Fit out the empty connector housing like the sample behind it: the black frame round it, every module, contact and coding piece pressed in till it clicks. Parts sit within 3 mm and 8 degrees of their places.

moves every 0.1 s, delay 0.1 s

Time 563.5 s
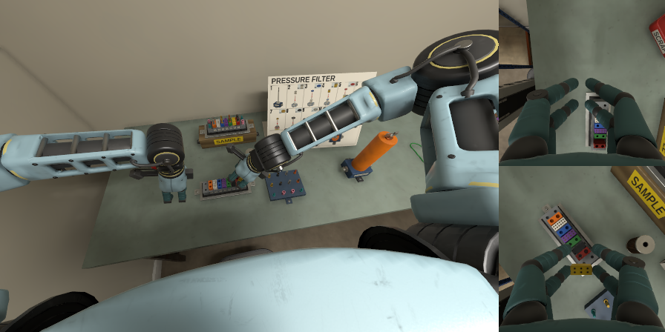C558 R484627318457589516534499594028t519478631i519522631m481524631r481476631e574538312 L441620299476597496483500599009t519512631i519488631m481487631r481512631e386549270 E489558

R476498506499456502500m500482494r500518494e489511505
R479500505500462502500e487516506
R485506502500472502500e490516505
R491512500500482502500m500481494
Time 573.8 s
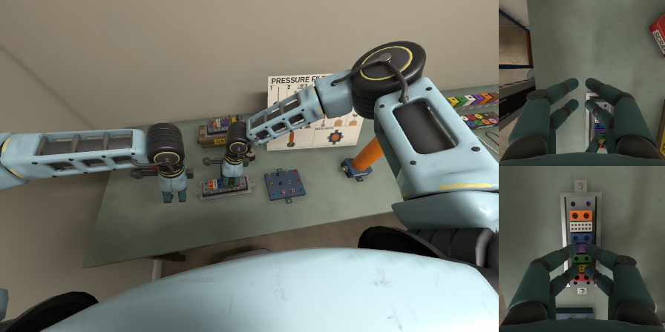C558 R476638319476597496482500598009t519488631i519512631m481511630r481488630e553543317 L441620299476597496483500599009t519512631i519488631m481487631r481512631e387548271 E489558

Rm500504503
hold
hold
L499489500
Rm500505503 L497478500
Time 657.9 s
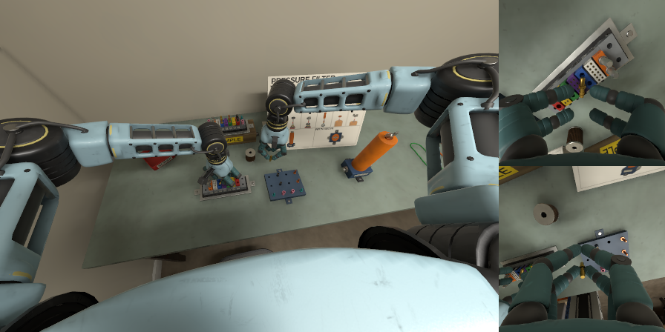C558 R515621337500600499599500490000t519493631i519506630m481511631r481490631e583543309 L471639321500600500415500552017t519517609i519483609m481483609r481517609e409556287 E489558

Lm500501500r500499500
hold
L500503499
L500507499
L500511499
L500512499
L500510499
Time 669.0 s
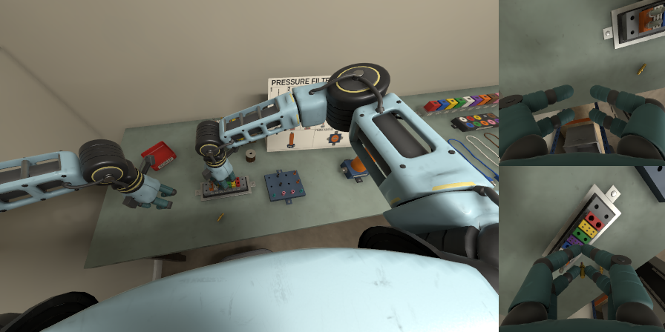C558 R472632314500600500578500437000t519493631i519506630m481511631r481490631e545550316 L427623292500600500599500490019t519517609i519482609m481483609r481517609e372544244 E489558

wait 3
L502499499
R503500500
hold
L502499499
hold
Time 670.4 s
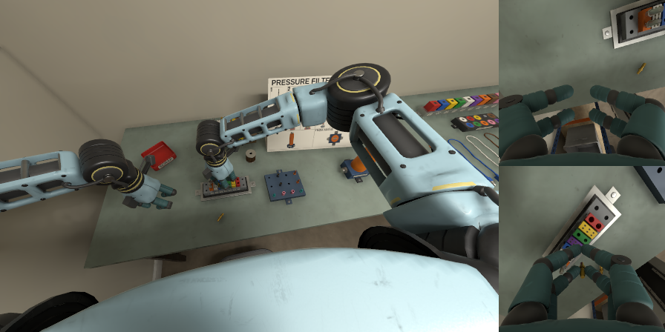C558 R472632315500600499578500437000t519493631i519506630m481511631r481490631e545551316 L427623292500600500599500490019t519517609i519482609m481483609r481517609e372544244 E489558

R498507514498500501500
R499509510
R500509505
R501508501
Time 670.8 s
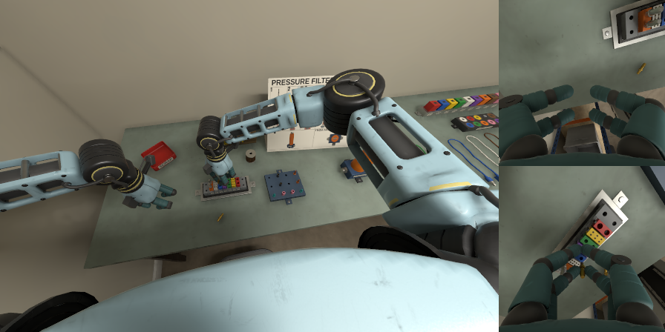C558 R471635319499600497578499438000t519493631i519506630m481511631r481490631e544553315 L427623292500600500599500490019t519517609i519482609m481483609r481517609e372544244 E489558

R501506500
hold
hold
hold
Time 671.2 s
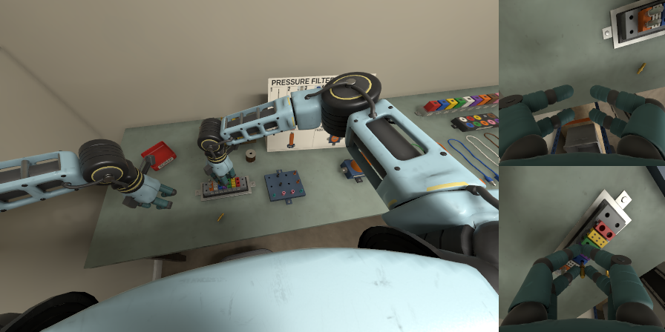C558 R471636319499600497578499437000t519493631i519506630m481511631r481490631e544554315 L427623292500600500599500490019t519517609i519482609m481483609r481517609e372544244 E489558

hold
R501500499
R501501499
hold
R502502499
R502502499
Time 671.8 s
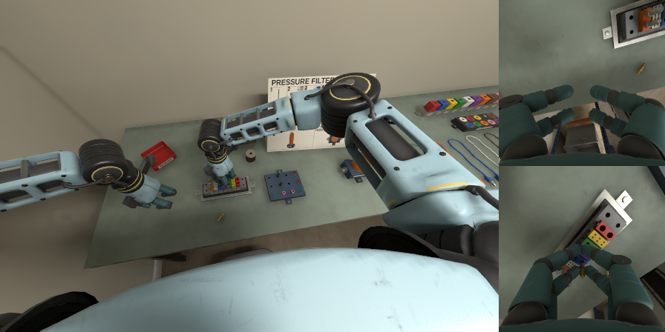C558 R471637319499600497578499437000t519493631i519506630m481511631r481490631e544554315 L427623292500600500599500490019t519517609i519482609m481483609r481517609e372544244 E489558

R502503499
R501503499
R501504499
hold
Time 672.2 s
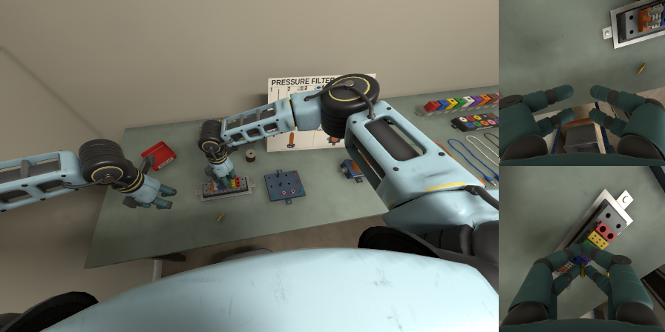C558 R471638319499600497578499437000t519493631i519506630m481511631r481490631e543555315 L427623292500600500599500490019t519517609i519482609m481483609r481517609e372544244 E489558

hold
hold
hold
R501501499
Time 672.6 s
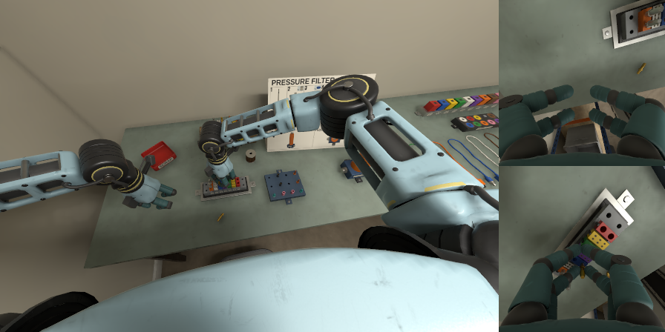C558 R471639319499600497578499437000t519493631i519506630m481511630r481490631e543555315 L427623292500600500599500490019t519517609i519482609m481483609r481517609e372544244 E489558

R500501498
R500502498
hold
R501502499
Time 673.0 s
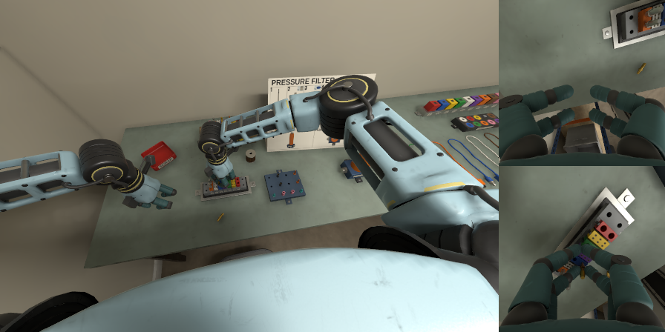C558 R471639319499600497578499437000t519493631i519506630m481511630r481491630e543555315 L427623292500600500599500490019t519517609i519482609m481483609r481517609e372544244 E489558

hold
hold
hold
R501503500
hold
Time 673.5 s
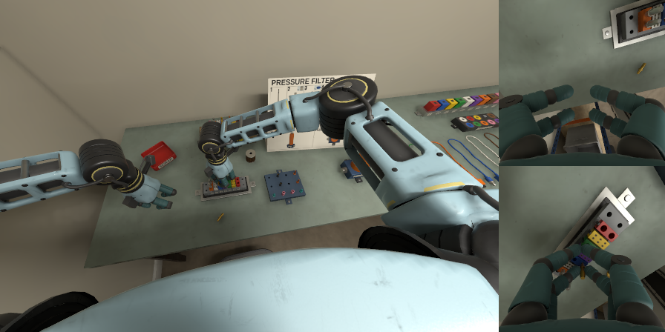C558 R471639319499600497578499437000t519493631i519506630m481511630r481491630e543556315 L427623292500600500599500490019t519517609i519482609m481483609r481517609e372544244 E489558

hold
hold
R502503499
hold
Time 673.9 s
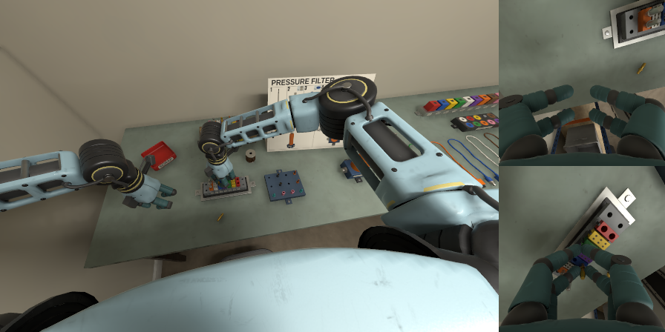C558 R471639319499600497578499437000t519493631i519506630m481511630r481491630e543556315 L427623292500600500599500490019t519517609i519482609m481483609r481517609e372544244 E489558

hold
R501503499
hold
hold
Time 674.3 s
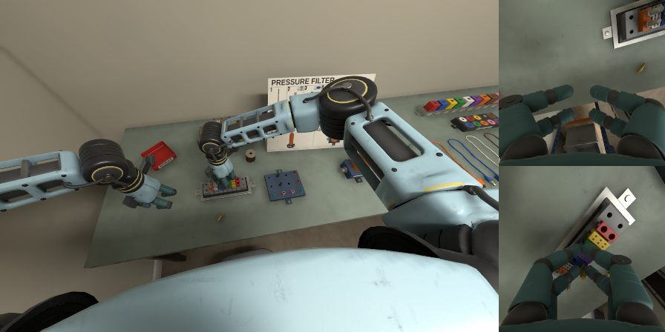C558 R471639319498600497578499437000t519493631i519506630m481511630r481491630e543556315 L427623292500600500599500490019t519517609i519482609m481483609r481517609e372544244 E489558

hold
R501503499
R501504499
hold
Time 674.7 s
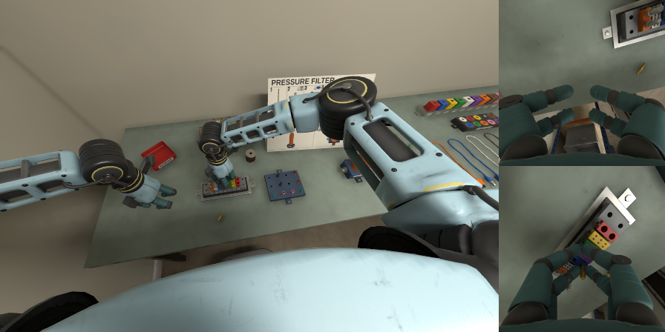C558 R471639319498600497578499437000t519493631i519506630m481511630r481491630e543556315 L427623292500600500599500490019t519517609i519482609m481483609r481517609e372544244 E489558

hold
hold
hold
R501504499
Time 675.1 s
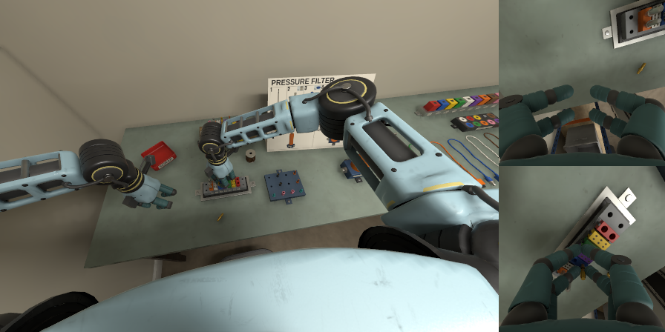C558 R471640319498600497578499437000t519493631i519506630m481512630r481491630e543556315 L427623292500600500599500490019t519517609i519482609m481483609r481517609e372544244 E489558

hold
hold
R502503498
R502504498
